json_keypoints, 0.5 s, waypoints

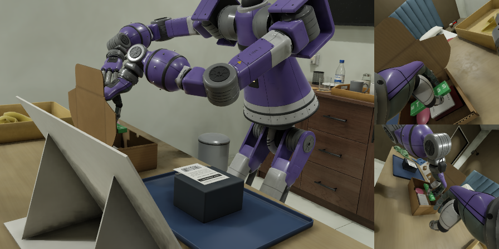R 446 -262 167, 15 19 -97, 60 77 24, 30, tips 15 25 124, 21 69 125, 4 69 126, -12 70 122. L 531 -120 110, 0 0 -100, -100 1 0, 25, tips 15 -26 124, 21 -65 125, 4 -66 125, -13 -65 122. Base. Camera 1024 987 417, -57 -79 -25, -82 57 4
{"right": {"points": [428.1, -285.5, 283.1, 431.2, -281.3, 160.7, 460.8, -243.3, 172.8], "thumb": [14.7, 24.7, 124.3], "index": [21.0, 69.4, 125.5], "middle": [4.2, 69.2, 125.6], "ring": [-12.3, 69.6, 121.6]}, "left": {"points": [531.2, -120.5, 230.5, 508.4, -120.1, 110.5, 553.2, -120.5, 110.4], "thumb": [15.0, -25.7, 124.2], "index": [21.0, -65.5, 125.4], "middle": [3.6, -65.5, 125.2], "ring": [-12.8, -65.1, 121.8]}, "base": [0.0, 0.0, 0.000]}

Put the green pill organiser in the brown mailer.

{"right": {"points": [428.3, -285.4, 283.3, 431.4, -281.3, 160.9, 461.1, -243.2, 173.0], "thumb": [14.8, 24.5, 124.3], "ring": [-13.0, 70.2, 121.5]}, "left": {"points": [539.8, -114.8, 163.9, 525.4, -114.1, 43.8, 555.3, -115.0, 44.0], "thumb": [14.3, -43.7, 119.2], "index": [20.8, -55.2, 122.8], "middle": [3.9, -60.6, 123.7], "ring": [-12.1, -61.3, 121.1]}}
